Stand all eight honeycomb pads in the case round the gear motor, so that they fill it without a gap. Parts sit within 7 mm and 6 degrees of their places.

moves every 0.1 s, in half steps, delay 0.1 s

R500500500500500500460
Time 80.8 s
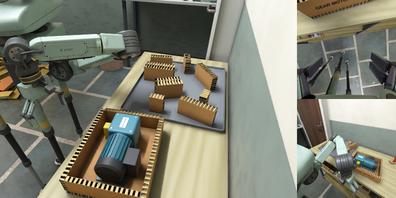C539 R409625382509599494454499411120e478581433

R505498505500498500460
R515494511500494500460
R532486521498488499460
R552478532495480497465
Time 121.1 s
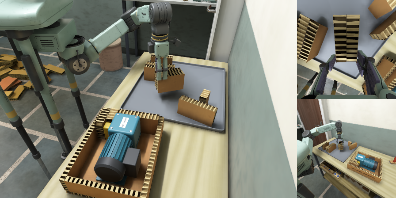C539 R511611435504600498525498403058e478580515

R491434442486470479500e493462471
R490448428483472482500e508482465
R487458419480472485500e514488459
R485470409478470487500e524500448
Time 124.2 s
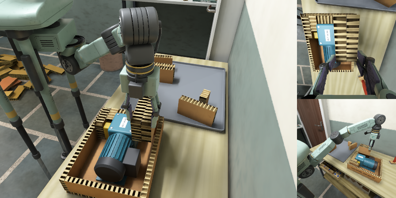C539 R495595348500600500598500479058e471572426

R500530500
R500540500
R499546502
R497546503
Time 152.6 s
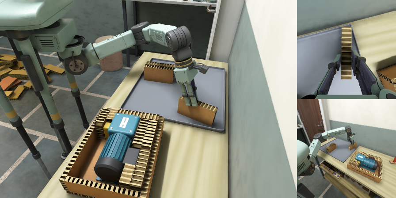C539 R543624402530593480446500416028e492592494

R493434496500496500500
R481416484502494500500e492458467
R468408473502492500500
R452414457500492500500
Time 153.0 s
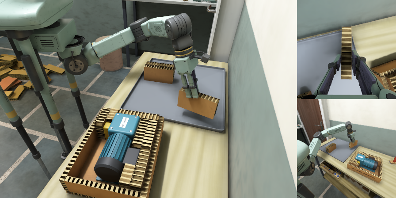C539 R542611401531593481448500415028e490586491

R438428444497492503500
R427450434495492505500
R422468429493492506500
R417482424492494508500
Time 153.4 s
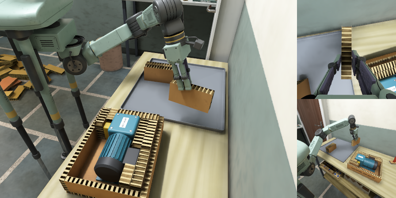C539 R530596390530594482453498412028e488577480

R415492425490494509500
R415498425490494509500e500500452
R415500425490494509500e508518442
R414500423490494511500e506518434
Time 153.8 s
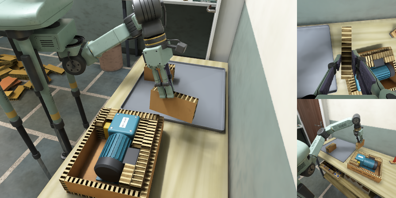C539 R513594375526594477458490410028e487574471

R417502426494492508500e496506435
R415500425495492505500
R417500426499492502500
R417500426502492500500
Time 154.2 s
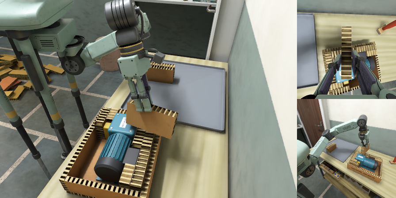C539 R495594359522594474463484408028e486575457

R417500426507490496500
R418500428511490493500e453496396
R420502430512490491500e445504390
R420506428512488489500e431498392
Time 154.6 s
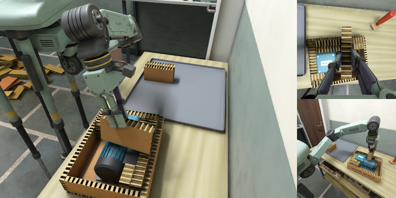C539 R480594346525595479469488406028e477572438

R420504430511488487500
R426506436508490490500
R439508446505494495500
R460510463501496498500
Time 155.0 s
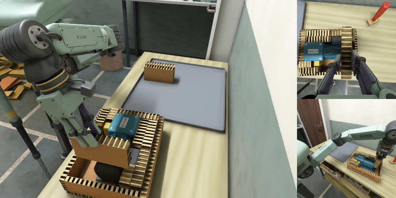C539 R462595330534594491477499403028e462571417

R476510479
R489506490
R497502497500500500500
hold
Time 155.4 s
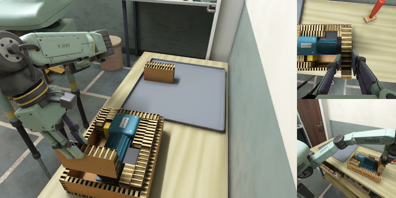C539 R456597325536593492479500402028e456572411

hold
R500508500
R500516500
R500524500502500501500
